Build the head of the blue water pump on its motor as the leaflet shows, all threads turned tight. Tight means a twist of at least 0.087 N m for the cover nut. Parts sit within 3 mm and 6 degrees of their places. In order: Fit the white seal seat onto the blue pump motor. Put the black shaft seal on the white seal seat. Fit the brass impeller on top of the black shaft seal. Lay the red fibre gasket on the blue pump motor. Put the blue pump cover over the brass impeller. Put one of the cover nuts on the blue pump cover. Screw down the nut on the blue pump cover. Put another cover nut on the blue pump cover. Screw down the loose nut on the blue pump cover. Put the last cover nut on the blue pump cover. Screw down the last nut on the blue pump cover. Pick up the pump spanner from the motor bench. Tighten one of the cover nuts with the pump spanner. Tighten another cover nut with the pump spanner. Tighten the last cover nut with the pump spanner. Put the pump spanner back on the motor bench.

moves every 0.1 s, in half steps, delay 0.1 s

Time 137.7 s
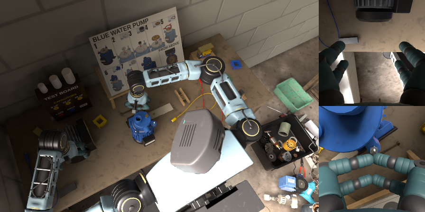C563 R489756377499600500401499511000t519495607i519507609m481506608r481494608e565698389 L425743311500600500588500548086t519551631i519449631m481449631r481551632e427705236

R461500499500374500500t500503499i500494496e457502481
R455500487502360501500m500494497e454504478
R460498473502356501500i500493496r500506497e457506478
R475498464502364501500e466506482
R495498469502404501500t500501500i500496497m500497498r500503498e486502492
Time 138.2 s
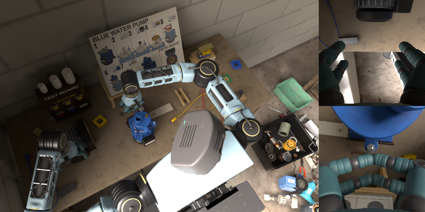C563 R481756376500600500426500433000t519495608i519507609m481505608r481494608e558699386 L425743311500600500588500548086t519551631i519449631m481449631r481551632e427704236

R512500481502458501500t500499500i500498498m500499499r500501499
R520500503499532502500i500499498
R525500516500592500500r500501499
R535500521500630500500t500501499i500496496m500497497r500503497e525498513
R541498515500642500500t500502498i500494495m500495495r500505495e529492514
